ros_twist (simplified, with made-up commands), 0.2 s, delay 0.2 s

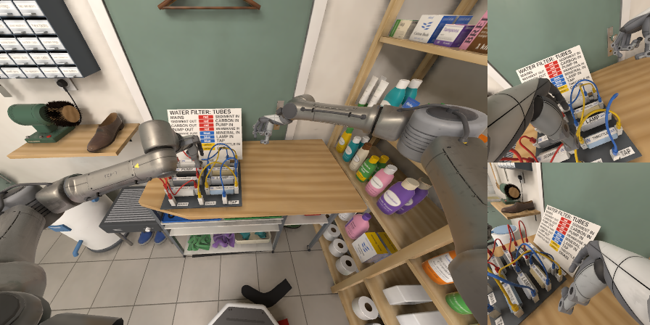R 747 -22 1100, -26 38 -89, 84 54 -2, 20, tips 16 25 122, 17 76 123, 7 47 80, -11 43 71. L 602 200 1100, 8 -26 -96, -99 -17 -4, 20, tips 16 -26 122, 17 -76 124, 7 -47 80, -11 -44 71. Base. Head 3 43. Camera 139 6 1532, 72 4 -69, 6 -100 0

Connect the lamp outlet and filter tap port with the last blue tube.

right_twist: {linear: {x: 0.041, y: -0.098, z: 0.020}, angular: {x: 0.00, y: -0.04, z: -0.31}}
right_gripper: {position: 0.020}
right_thumb: {thumb_x: 0.000, thumb_y: 0.000, thumb_z: 0.000}
right_index: {index_x: 0.000, index_y: 0.000, index_z: 0.000}
right_middle: {middle_x: 0.000, middle_y: 0.000, middle_z: 0.000}
right_ring: {ring_x: 0.000, ring_y: 0.000, ring_z: 0.000}
left_twist: {linear: {x: 0.058, y: 0.052, z: 0.016}, angular: {x: 0.14, y: 0.07, z: -0.47}}
left_gripper: {position: 0.020}
left_thumb: {thumb_x: 0.000, thumb_y: 0.000, thumb_z: 0.000}
left_index: {index_x: 0.000, index_y: 0.000, index_z: 0.000}
left_middle: {middle_x: 0.000, middle_y: 0.000, middle_z: 0.000}
left_ring: {ring_x: 0.000, ring_y: 0.000, ring_z: 0.000}
cmd_vel: {linear: {x: 0.000, y: 0.000}, angular: {z: 0.00}}
head: {pan: 0.00, tilt: 0.00}
